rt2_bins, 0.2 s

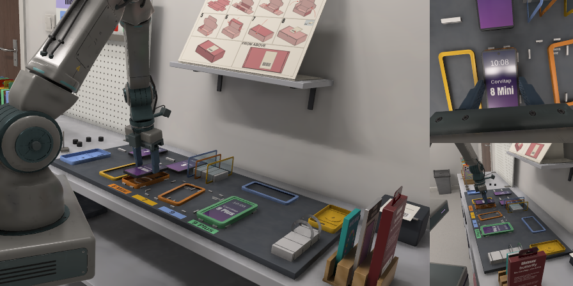R 408 280 826, 19 8 -98, 40 -92 0, 62. Base. Camera 16 -801 1223, 48 84 -26, 88 -47 9

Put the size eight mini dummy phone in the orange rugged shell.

0 128 128 123 128 128 128 120 128 128 128
